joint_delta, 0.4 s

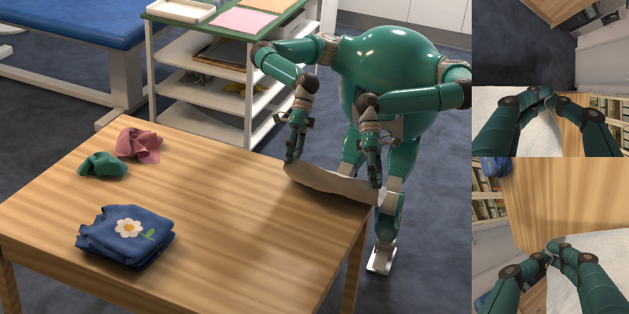R joints 129 55 -77 82 -114 66 60, 756 -96 916, 70 11 -71, -71 1 -70, 0, tips 0 -5 146, 12 2 146, -12 4 147. L joints 137 48 -91 75 -121 84 68, 756 158 913, 66 37 -66, 71 -1 70, 0, tips 0 3 142, 12 -4 144, -12 -7 145. Torso joints 277. Base. Camera 2283 458 1978, -75 -36 -55, -45 89 2

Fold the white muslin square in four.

R499497500494499497498500t500516491i500487494m500488494 L499497500493499497498500t500491495i500507497m500509495 B500500500
